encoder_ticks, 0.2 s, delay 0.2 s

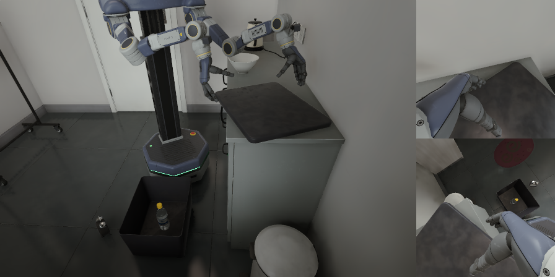R joints -5 82 -60 47 54 -85 142, 662 83 973, 32 70 -63, 14 -70 -70, 96, tips 15 -12 123, 21 106 124, 4 106 125, -13 107 122, -28 104 102. L joints 20 72 -3 42 3 -86 62, 711 390 963, 28 -46 -84, -36 -86 35, 96, tips 15 13 123, 21 -105 124, 4 -107 126, -13 -107 121, -28 -103 103. Torso joints 528. Camera 1431 -327 1353, -74 32 -59, 42 91 -4
1993,2976,1363,2586,2667,1080,3663,96,15,-12,123,21,106,124,4,106,125,-13,107,122,-28,104,102,2280,2865,2013,2525,2082,1073,2751,96,15,13,123,21,-105,124,4,-107,126,-13,-107,121,-28,-103,103,528

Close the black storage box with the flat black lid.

1934,2969,1372,2498,2673,1136,3643,96,15,-12,123,21,106,124,4,106,125,-13,107,122,-28,104,102,2299,2913,2011,2366,2059,1170,2776,96,15,13,123,21,-106,125,4,-107,126,-12,-106,121,-28,-104,102,528
